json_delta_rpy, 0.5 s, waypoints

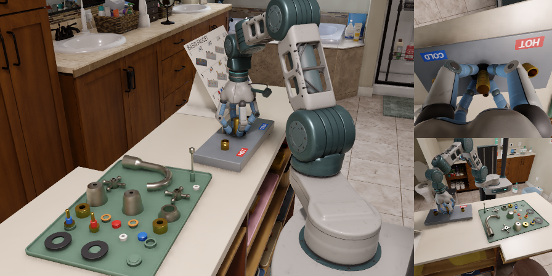R 403 -453 60, 0 0 -100, 84 54 0, 33, tips 0 -27 157, 26 0 158, 0 26 157, -26 0 158. Base. Camera 83 696 589, 31 -85 -43, -94 -34 -1

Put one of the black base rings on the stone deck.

{"arm": {"position": {"x": -0.7, "y": 0.5, "z": -7.1}, "rotation": {"roll": -0.1, "pitch": -0.1, "yaw": 0.0}, "grip": 0.28, "thumb": {"thumb_x": 0.0, "thumb_y": -9.5, "thumb_z": 0.0}, "index": {"index_x": 9.0, "index_y": 0.0, "index_z": -0.5}, "middle": {"middle_x": 0.0, "middle_y": 9.5, "middle_z": 0.0}, "ring": {"ring_x": -9.5, "ring_y": 0.0, "ring_z": -0.5}}}
